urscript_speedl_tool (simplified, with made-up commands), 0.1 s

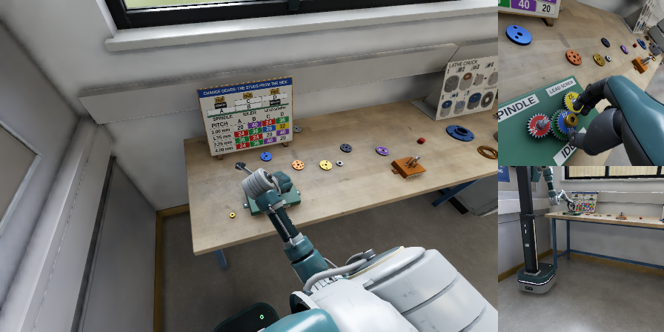R 102 662 409, 6 100 5, 72 -8 69, 30, tips 15 24 124, 24 69 125, 7 69 125, -10 41 63, -21 38 57. Base. Head -25 51. Camera 1601, 0 78 63, 100 0 0

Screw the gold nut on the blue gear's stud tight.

speedl(in_tool([0.000, 0.000, 0.000, -0.02, 0.15, -2.08]), a=5)
rq_move(179)
set_thumb([0.000, 0.000, 0.000])
set_index([0.000, 0.000, 0.000])
set_middle([0.000, 0.000, 0.000])
set_ring([0.001, -0.001, 0.015])
set_little([0.000, 0.000, 0.000])
set_base([0.000, 0.000, 0.00])
set_head([0.00, 0.00])
